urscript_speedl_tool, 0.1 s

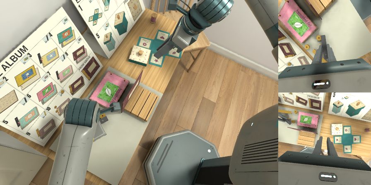R 147 525 419, -32 94 12, 41 2 91, 20. L -80 681 174, 1 99 16, 52 13 -84, 19. Base. Camera 732, 12 90 42, 99 -13 0

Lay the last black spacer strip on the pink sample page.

speedl(in_tool([0.002, 0.004, 0.003, 0.00, 0.00, 0.00]), a=5) # right
rq_move(216) # right
speedl(in_tool([0.068, -0.107, -0.002, -0.17, 0.02, 0.61]), a=5) # left
rq_move(226) # left
set_base([0.000, 0.000, 0.00])
